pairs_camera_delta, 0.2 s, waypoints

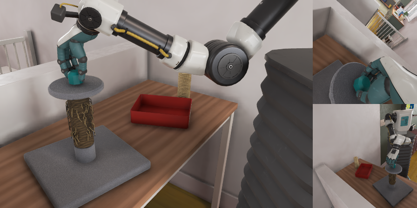R -214 -78 690, 0 90 44, -82 -25 51, 31, tips 15 25 124, 21 71 125, 4 70 125, -12 65 121, -27 68 109. Base. Camera 536, 1 -90 -44

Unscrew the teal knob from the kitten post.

position x=-2 y=-2 z=-1 rotation rx=+0.1 ry=-25.0 rz=-11.5 grip=-15 thumb thumb_x=+1 thumb_y=+16 thumb_z=-4 index index_x=+0 index_y=-10 index_z=-2 middle middle_x=+1 middle_y=-5 middle_z=-1 ring ring_x=+0 ring_y=+1 ring_z=+0 little little_x=+0 little_y=+1 little_z=+0 | base forward=+0 left=+0 turn_left=+0.0
